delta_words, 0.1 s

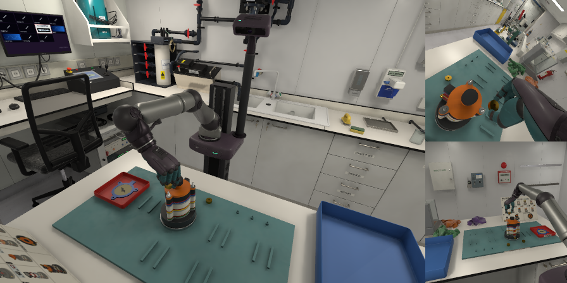R -115 439 516, 0 100 0, 94 0 -35, 10, tips 15 30 124, 15 65 125, 7 45 63, -10 43 56, -22 42 51. Base. Camera 661, 3 47 88, 100 -6 0

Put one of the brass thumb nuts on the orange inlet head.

R left 3 down 14 away 5 tipaway 0 close 10t501514496i502486496m500500500r500500500l501499500 B500500500
